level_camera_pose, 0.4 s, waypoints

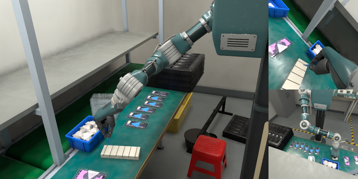R -137 525 740, 1 100 0, -99 1 17, 0, tips 15 39 125, 17 50 125, 6 43 67, -10 40 59, -21 40 54. Base. Camera 598, -2 42 91, 100 6 0
R466631435501600500401501517000t500500500i500500500m500500500r500500500l500500500 B500500500

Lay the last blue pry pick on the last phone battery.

R478629457510599496403511522001t501508497i501495499m500501498r500501499l500501498
